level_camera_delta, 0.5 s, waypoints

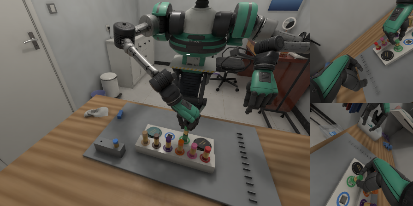R 124 403 394, 0 100 0, 95 0 -31, 6, tips 15 33 124, 15 63 125, 7 45 62, -10 43 56, -22 42 51. L 342 321 415, 0 100 1, 31 -1 95, 15, tips 15 -26 125, 16 -68 126, 6 -43 74, -10 -40 66, -21 -39 60. Base. Camera 1292, 0 59 81, 100 0 0

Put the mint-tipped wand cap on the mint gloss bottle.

R500508500500500500494t501510497i502490497m500500500r500500500l501500500 L500500500t500500500i500500500m500500500r500500499l500500500 B500500500
